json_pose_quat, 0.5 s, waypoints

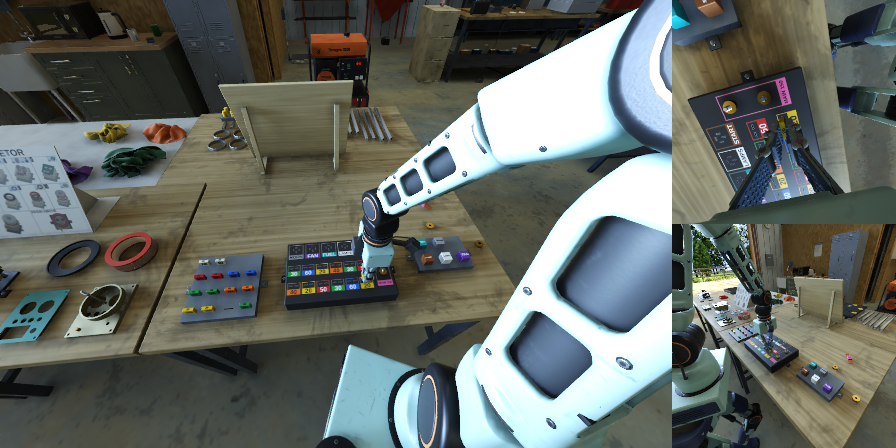R 298 166 83, 0 1 -100, -92 -40 0, 7. Base. Camera -7 159 657, 61 20 -77, 31 -95 0
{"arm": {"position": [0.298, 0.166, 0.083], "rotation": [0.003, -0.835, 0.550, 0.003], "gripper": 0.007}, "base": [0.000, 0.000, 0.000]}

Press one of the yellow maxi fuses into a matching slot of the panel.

{"arm": {"position": [0.298, 0.166, 0.066], "rotation": [0.004, -0.835, 0.550, 0.003], "gripper": 0.000}}
